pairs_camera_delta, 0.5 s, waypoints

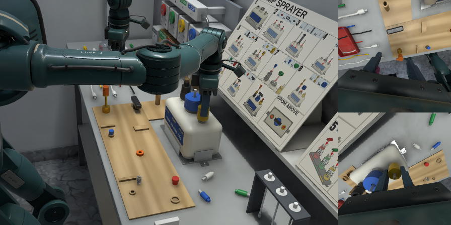R 100 -11 1086, -7 86 51, -1 51 -86, 32. L -170 -175 1272, -8 85 51, -12 50 -86, 70. Base. Camera 689, 7 -86 -50

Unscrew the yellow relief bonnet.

R: position x=+0 y=+1 z=-1 rotation rx=+3.0 ry=-45.5 rz=-26.5 grip=-9 | L: position x=+0 y=+0 z=+0
